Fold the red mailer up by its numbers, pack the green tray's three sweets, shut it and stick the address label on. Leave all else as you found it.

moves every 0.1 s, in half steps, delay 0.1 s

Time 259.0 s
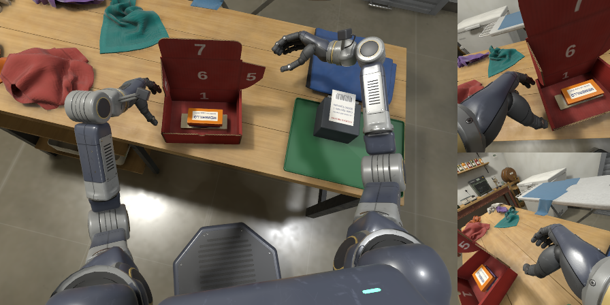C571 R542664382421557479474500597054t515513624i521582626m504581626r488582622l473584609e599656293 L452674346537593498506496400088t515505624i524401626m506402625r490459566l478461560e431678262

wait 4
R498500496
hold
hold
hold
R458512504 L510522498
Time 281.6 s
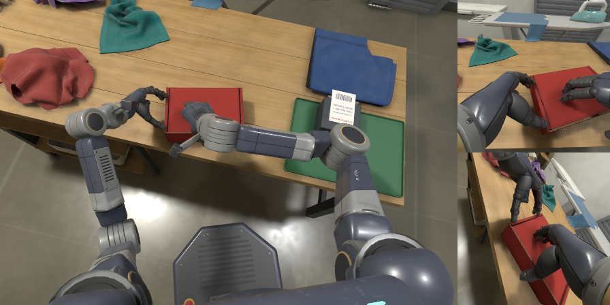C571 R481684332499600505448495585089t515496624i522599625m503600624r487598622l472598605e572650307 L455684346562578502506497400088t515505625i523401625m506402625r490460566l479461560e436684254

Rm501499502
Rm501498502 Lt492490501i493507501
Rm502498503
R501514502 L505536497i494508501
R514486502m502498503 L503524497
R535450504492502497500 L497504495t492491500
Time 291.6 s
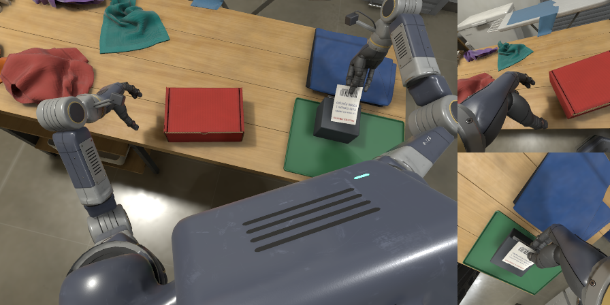C571 R599674364482556419512583555000t515540624i521552625m504551625r487547622l472549610e620627314 L439674342537593499509496401088t515505624i524402625m506402625r490460566l479461560e431680261

R496470486e508472494
R497484493e503478501
R498494496
hold
hold
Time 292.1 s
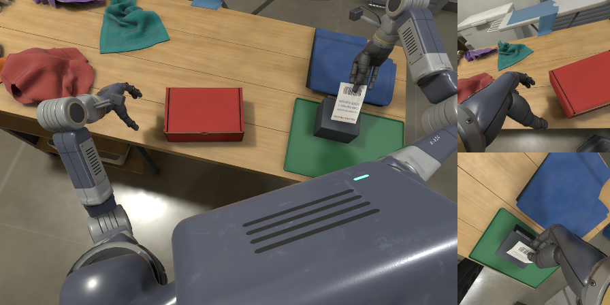C571 R598670363482556419512583555000t515540624i521552625m504551625r487547622l472549610e621622313 L439674342537593499509496401088t515505624i524402625m506402625r490460566l479461560e431680261

hold
R491454491504498498500e507460497 L528498507
R479414483506494499500e509416487 L556500516
R453414480510494498500e503402488 L567500517502502499500
R425442482511494499500t500508497i500496499e495428494 L562504515
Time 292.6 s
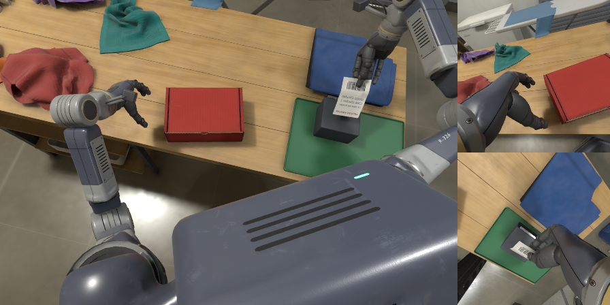C571 R593657360485560421511580559000t515540624i521552625m504551625r487547622l472549610e623608311 L448674345537593499509496400088t515505624i524402625m506402625r490460566l479461560e433680263

R407470484511494499500t500506498i500497499e491466504 L547520511
R396490484511494499500e484488518 L528538504
R391498484511494499500e484508523 L514540498
R391498484511494499500e478512530 L507536497
R394498485511494499500 L501530497
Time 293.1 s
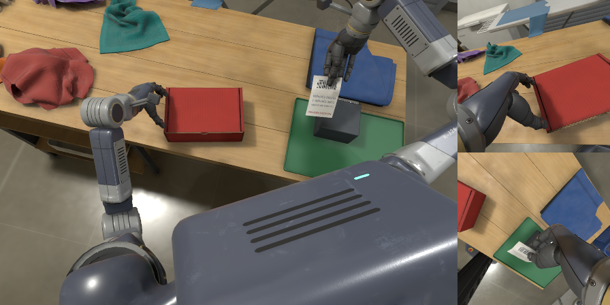C571 R566654356490568427508573568000t515540624i521552625m504551625r487547622l472549610e619604315 L456683346538593500508496400088t515505624i524402625m506402625r490460566l479461560e438683260

R394498485511494499500 L499526498
R393500488511494499500 L499526498i499499500
R393502488509494500500 L501526497i498499500
R393500488509494500500 L503526497
R393500488511494499500 Li497499500
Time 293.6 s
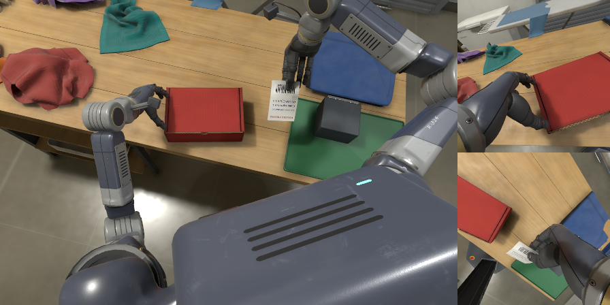C571 R535654352496575434503566575000t515540624i521552625m504551625r487547622l472549610e606604326 L456683347538592502508498400089t517506624i526403625m506402625r490460566l479461560e438684259

R395498487511494499500e431486541 Lt497498500i496498500
R395498487511496499500e426480536 Lt497498501
R395500487511496499500 Li496498500
R394500489511494499500 Lt496498501i496498500
R395500487511494499500 Lt496498500i495498499
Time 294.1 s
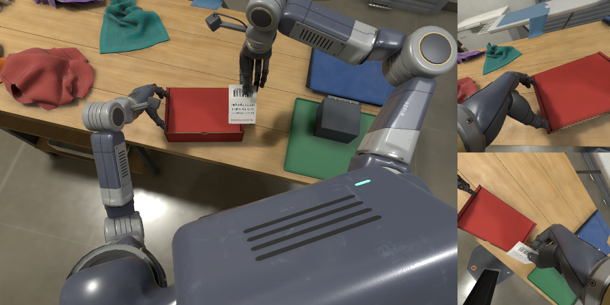C571 R509655349499581442500558581000t515540624i521552625m504551625r487547622l472549610e585602336 L456683347538592502508499400088t516505625i525403626m506402625r490460566l479461560e438684259

R400504489511494499500e408490520
R420524499508496498500 Li495497499
R448544511506496499500
R475554522t500508497i499496498 Lt496498500
R494554529t500507498i499496499
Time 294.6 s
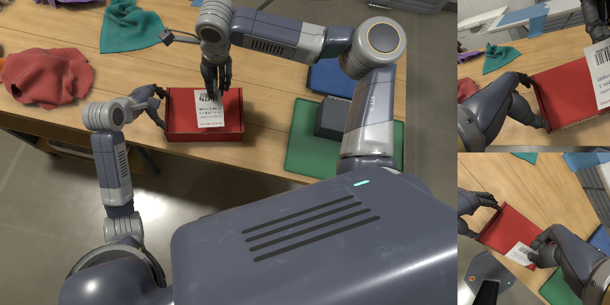C571 R491663350503585447497553585000t515540624i521552625m504551625r487547622l472549610e568605340 L456683347538592501508498400088t516505625i524402626m506402625r490460566l479461560e438684259

R500550533
R501544530t500506498e493520503
R500540529e496516502 Lt496498500
R501538526498500501500e496518502 Li495497499
R504538522496502500500
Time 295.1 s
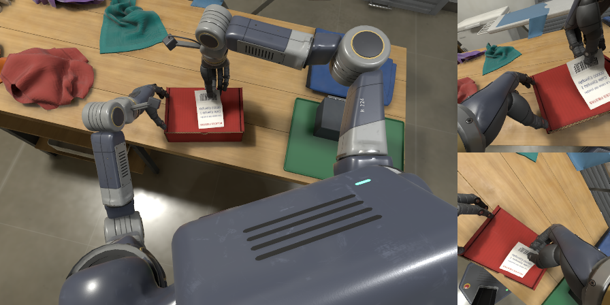C571 R491675358502584446497554584000t515540624i521551625m504551625r487547622l472549610e566611341 L456683347538592501508498400088t516505624i524402626m506402625r490460566l479461560e438684259

R504532518496500500500 Lt495498500
R502520510496500500500
R500506504500498500500t500505498i500498499m500498499
R499500498512490503500t500502500i500499500m500499500 Lt496497500i496497499
R501498493526482504500t500499500i500501500m500501500r500501500l500501500
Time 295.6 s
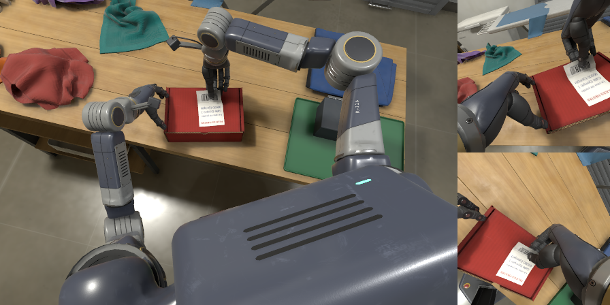C571 R491679360503585447494553585000t515539624i521552625m504551625r487547622l472549610e566614341 L456683347538592501508498400088t515505624i523402625m506402625r490460566l479461560e438684259

R502498490530480504500t500498500i500502500m500502500r500503500l500503500
R500498491531478505500t500500499i500500499m500500499r500501500l500501500 Lt496497500
R501498493529478506500t500499500i500501500m500501500r500501500l500501500e524480495
R501500493529478506500t500496500i500505500m500504500r500504500l500504500
R503500492529480506500t500492500i500511500m500510500r500511500l500511500
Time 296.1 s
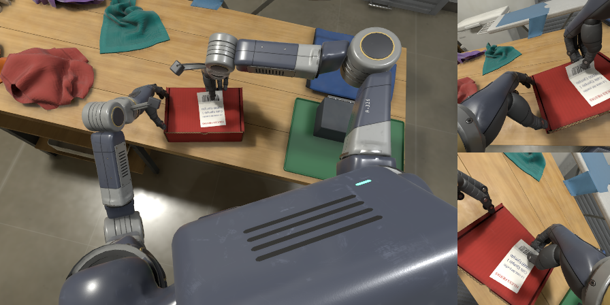C571 R492679359506597475474526593002t515537624i521554625m504553625r487549622l472552609e573609340 L456683346538592501508498400088t515505624i523402625m506402625r490460566l479461560e438684259

R505502491530482508500t500496500i500508500m500506500r500508500l500509500 Li497497500
R505504491531482510500t500495500i500511499m500508500r500511500l500510500
R506506493532482512500i500509499r500509500l500507500
R504506494530486513500t500497500i500508500m500505500l501506500e526506495
R503506492531490514500t500497501i501506501r500504500l501504500 Li498500500
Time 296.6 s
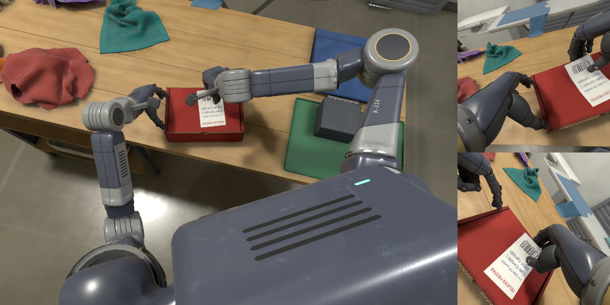C571 R493680358498600504458496591021t515530624i520567624m504564625r487565622l472566610e581609339 L456683347538592501508498400090t515505624i522399625m506402625r490460566l479461560e438684259

R503506492534494515500m500502500 Li499501500
R502506495534498515500t500495501i501505501m500502501r500502500l500503500 Li499502500
R501506497528500513500t500498500i500499501e504532500 Lt496496501
R500506500522500510500t501495499i500499500m500505500r500504500l500505500 Li500503500
R500506504513500505500t501495500 Li500504500
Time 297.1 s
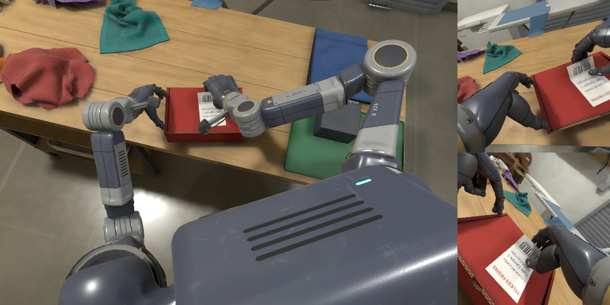C571 R493681357485594530458466584028t514526624i521571626m504568626r487568622l473571610e584616338 L456683347538592501509497400090t515505624i522399625m506402625r490460566l479461560e438684259

R497506508t502494500r500504500
R498506510t502492500i500503500m500504500r500504500l500504500 Lt495495501i500505501
R498506510t502491500i500504500m500504500r500505500l500504500 Li500506501
R498506510t503489500i500505500m500506500r500505500l500506500 Li500506502
R497504508t503489501i500504500r500505500 Li500507502
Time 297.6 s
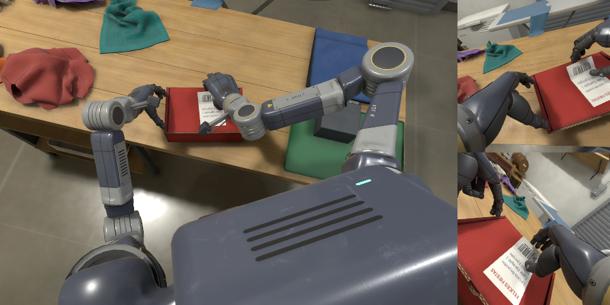C571 R492680358484593532458464583041t514519623i521575625m504575625r487576622l473578610e584617338 L455683347538592501509497400090t516506625i523399624m506402625r490460566l479461560e438684260

R497504508t503487501i500505500m500505500r500505500l500505500
R497502508t503488501 Lt494494500i500507502
R498488505t503489501 Li500508502
R499472503e502480499
R501470502t500499500e502476499 Lt494493500
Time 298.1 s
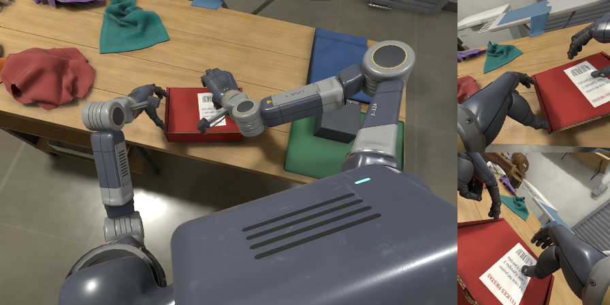C571 R492677360484593532458464583059t517506624i521580625m504580625r487580622l473582610e584615338 L455683347538592501510498401091t516506624i524400625m506402625r490460566l479461560e438684259

R501482502t498506500 Li499509501
R501494502t498507500 Lt494492500
Rt499506500 Lt495492501
Li499510502
hold
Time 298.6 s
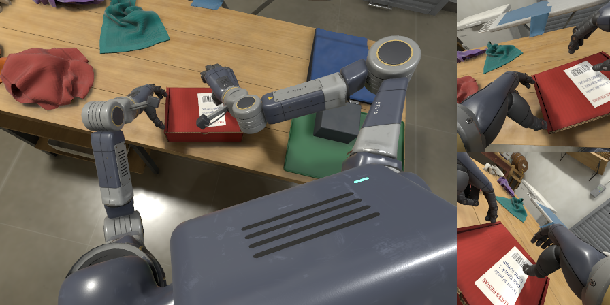C571 R492675360485593532458464583052t515513624i521580625m504580625r487580622l473582610e584613338 L455683347538592501509497400090t514506624i524400625m506402625r490460566l479461560e438684259

Li499511502
Lt497492501
hold
R503502501 Li498512502
hold
Lt498491502
Li498513502
hold
R499502487493498499500t500508500i500492500m500492500r500491500l500494500
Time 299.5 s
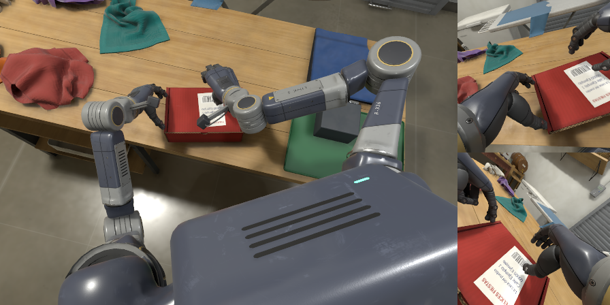C571 R492675360485593532458464583051t515513624i521580625m504580625r487580622l473582610e585613338 L455683347538592501509498400089t514505624i524401625m506402625r490460566l479461560e438684259

R494504468481494493500t500502500i500499500m500499500r500494500 L506524495i499513502
R491504451473490490500t500507500i499497500m500498500r500494500l500494499e489474501 L506526495t499491501
R489504448471490489500i500495500m500495500r500495500e487472501 L505528496
R489504448469490490500i500495500m500495500l500496500e485480500
R489506448469490490500t499504500i500495500m500495500e490484502 Li498511502
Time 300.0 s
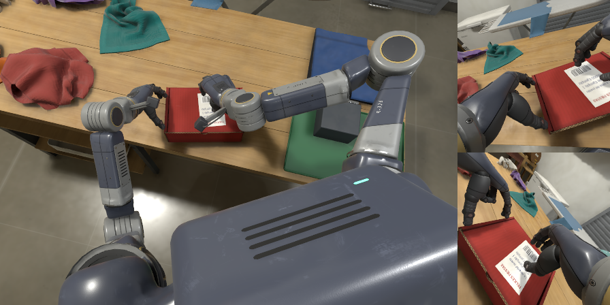C571 R490676349490599512451485586037t516521624i521573625m504573625r487571622l473575609e582608338 L455683347538592502509498400089t515506624i524403626m506402625r490460566l479461560e438684259

R491508447472492491500t500503500i500499500m500499500e488490503
R492508449472492491500t500507499i500497500m500498500e484496503 Lt497490501
R489508448471490489500t500502500i500499500e485498505 Lt497489501i497510501
R490506450469490490500t500505499i500496500m500497500e482502504
R492516464476492491500t500498500i500501500m500499500
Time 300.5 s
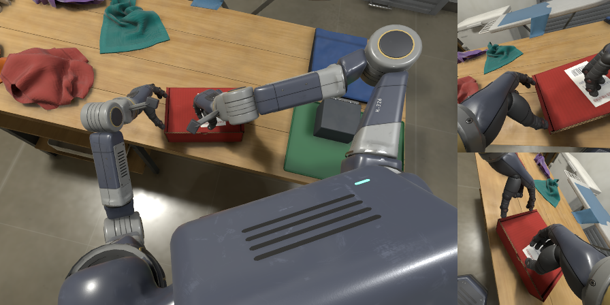C571 R488678333500599484443513581028t515526624i521569625m504570625r487569622l473572609e578606339 L455683347538592502509499400089t515506624i524403626m506402625r490460566l479461560e438684259

R497532493i500501500 Li497510501
R500532524497500499500
R501516550 Li497510501
R502508567r500503501e508506498 Lt497488502
R504506575m500506502r500505501e508504498 Li498509502
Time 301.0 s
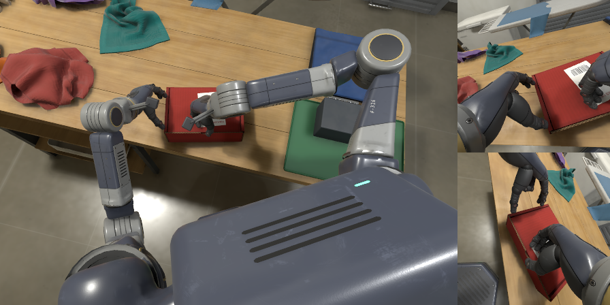C571 R487682336503597477441521578026t515525624i521567625m504565623r487566621l473572609e578610339 L455683347538592502509498400088t515505624i523403625m506402625r490460566l479461560e438684259

R503506578i500504501m500507502r500506501e506506499
R505506577m500508503r500506501e506506499
R505500573i499504501m500509503r500507502 Lt496490501
R506490566i499504501m500510503 Li498507501
R514484531i499505501m500509503 Lt496494500
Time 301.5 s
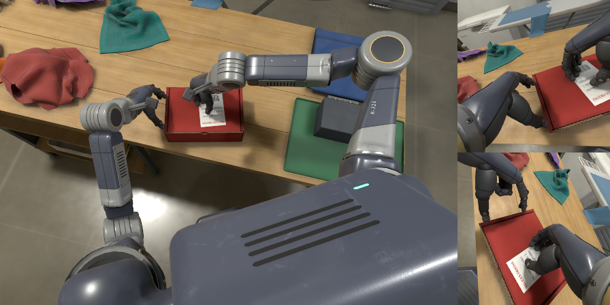C571 R486681354503597476441521578028t515525624i521567625m504568625r488570621l473572609e578611339 L455684347538592502509499400081t513498625i524403626m506402625r490460566l479461560e439685259

R522482472i500501500r499500500 Lt501506499i498507500
R532486426i500499500m500497500r500497499e534474489 Lt503509499i498505500
R540494405m500495499e538476487 Lt503508499i498504500
R542504404i500499500e532484488
R536512411m500497499r500499500e523494492 Li497505501
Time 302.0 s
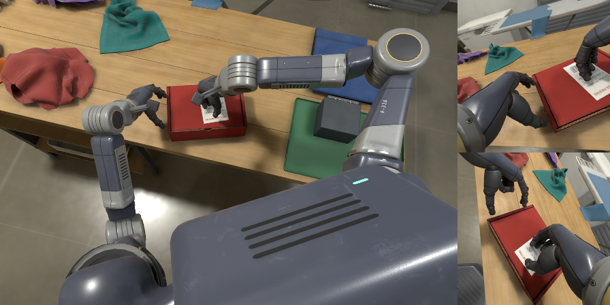C571 R494678340503597477442520579031t515524624i521570626m504571626r488571621l473572609e586606337 L455684347538592505510501400086t515504624i524403625m506402625r490460566l479461560e440685257

R525520444e514504496 Li497504501
R512526492e506512499
R502524532e503514501
R500514557i500501500e504510500
R502508572m500503501e506510499
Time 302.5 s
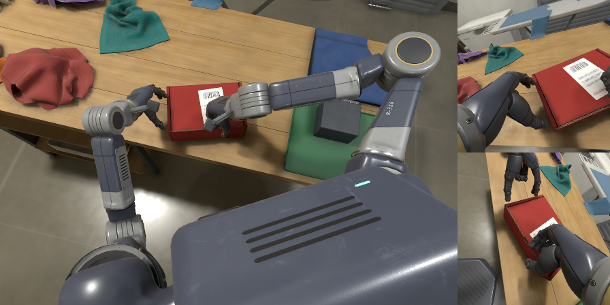C571 R498682335503597477441520578026t515524624i521567625m504565624r488567621l473572609e589608336 L455684347538592505510501400088t515505624i524402625m506402625r490460566l479461560e440685257

R502506576i500505501m499506502e500506500 Li497504501
R501506574m499507502r499504501
R501506574i500506501r499505502
R501498565i500507501m500508503
R502484547m500508503r500505502
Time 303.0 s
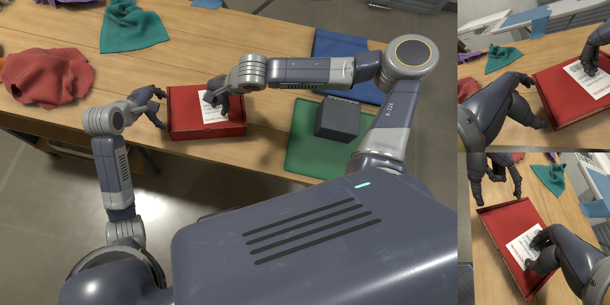C571 R498682353503597477442521579027t515525624i521567625m504567624r487568621l473572609e588610336 L455684347538592505509501400088t515505624i524402625m506402625r490460566l479461560e440685257

R501476530m500507502r500504501
R500480515i500499500m500501500r500500499e497484499
R501490506i500497500m500497499r500498499e502490499
Rm500496499e500498500 Li498502500
hold
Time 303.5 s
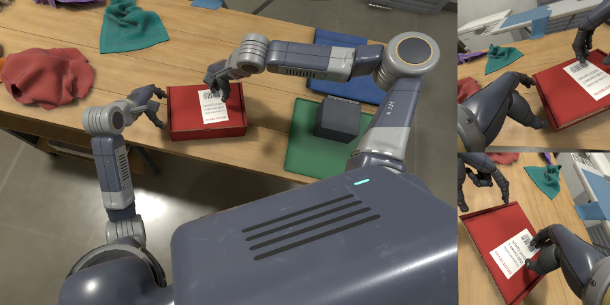C571 R498678359503597477442521578031t515525624i521570626m504572626r487571622l473572609e588608336 L455684347538592505509501400087t515505624i523403626m506402625r490460566l479461560e440685257

Li498502500
R500500500m500499500
R490504502500496500500 Li498502501
R469512505500488500500 Li498501501
R466520507500486500500
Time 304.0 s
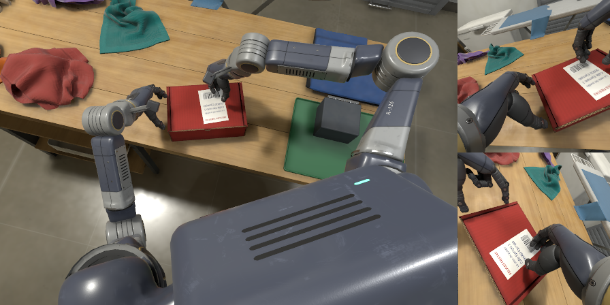C571 R496678359504597477440521577030t515524624i521570626m504569625r487570622l473572609e585609337 L455684347538592505510501400087t515505624i524403625m506402625r490460566l479461560e440685257

R483528506
R497524503 Li497501500
hold
R504514498m500503501 Li497501500
Rm500504501
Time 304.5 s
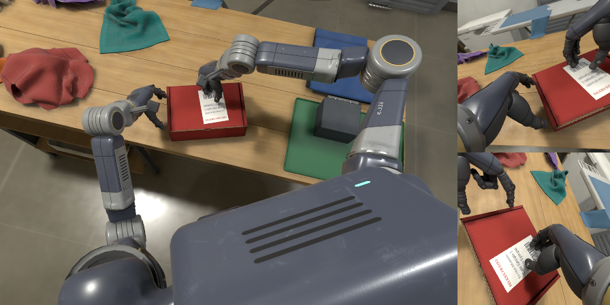C571 R492681360504597478436520574028t515524624i521568625m504567624r487569621l473572609e583612338 L455684347538592505509501400088t515505624i524402625m506402625r490460566l479461560e440685257

Ri500502500
Rm500505502
Ri500503500m500506502r500502501
R513494494t500491500i500513500m500516502r501512501l500509500 L502500499
R527460487t500485500i500522500m500523502r501516501l501512500e525468488 L493462494
R545436477500502500500i500515500m500522500r500517500e547454478 L480430481
R557434456505504502500i500505500m500507499r500507499l500505500e565454468 L470420454i501499500
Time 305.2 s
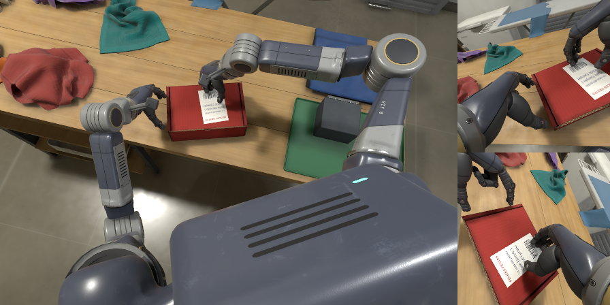C571 R496676359505597477436520574055t515514624i521584625m504585626r488582622l473582610e589606336 L454679346538593501509497400087t515505624i521403626m506402625r490460566l479461560e436682262

R565450441510506502500i500498500m500497499r499501499l499504500e566458461 L465432433i502499500
R567468436512508501500m500494500e571484458 L460446424i502499500
R567478436512508501500r500499500e576526459 L459452424
R568480438512508501500e572534456 L459452424e455484479
R568480438513510500500 L469464442e452482476
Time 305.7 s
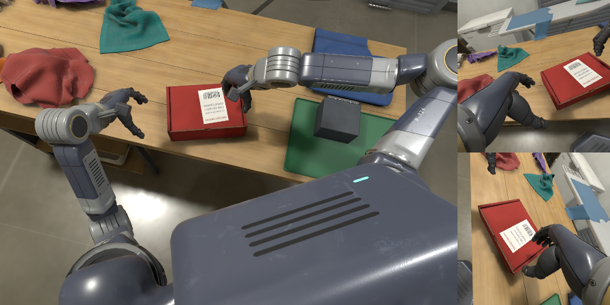C571 R515665343501599488442510581060t515509624i521585625m504585625r488585621l472587610e609605324 L443661326537593500509497400088t515505624i523402626m506402625r490460566l479461560e428679259

R569478435513510500500 L484484470e474490486
R566480437511508499500 L496496491
R561482441509506500500
R549486453507506501500
R529492473504504500500
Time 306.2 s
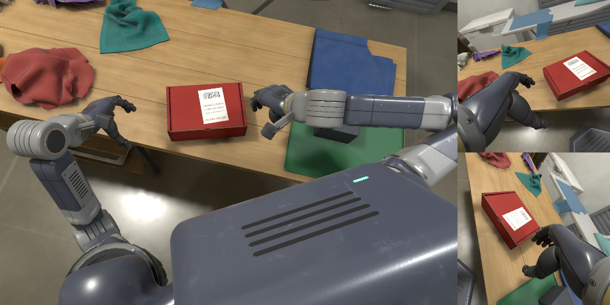C571 R531660329500600499448501585060t515509624i521585625m504584625r488585621l472587610e625603305 L441659322538593500508496400088t515505624i523402626m506402625r490460566l479461560e424678258

R510498489
hold
R499500498
hold
hold
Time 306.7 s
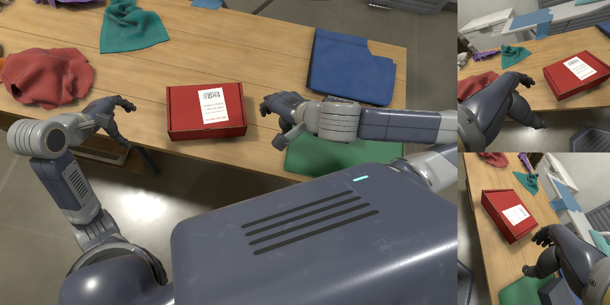C571 R534660326500600500448500586060t515509624i521585625m504584625r488585621l472587610e627603303 L441659323538593500508496400088t515505624i523402626m506402625r490460566l479461560e424678258

hold
hold
R501498497
hold
hold
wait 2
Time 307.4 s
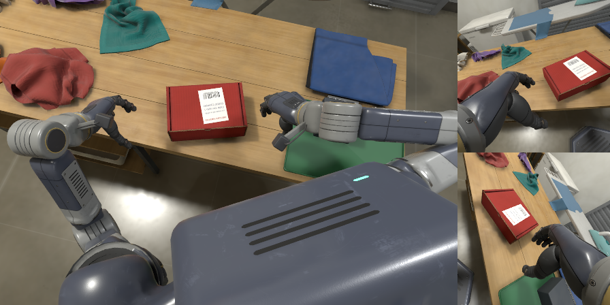C571 R534659326500600500448500586060t515509624i521585625m504584625r488585621l472587610e627603303 L441659322538593500508496400088t515505624i523402626m506402625r490460566l479461560e424678258

hold
hold
hold
hold
hold
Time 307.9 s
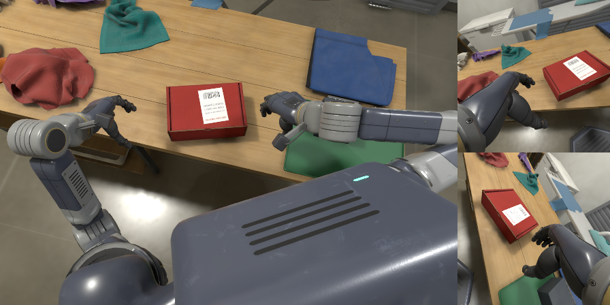C571 R534659326500600500448500586060t515509624i521585625m504584625r488585621l472587610e627603303 L441659322538593500508496400088t515505624i523402626m506402625r490460566l479461560e424678258

done
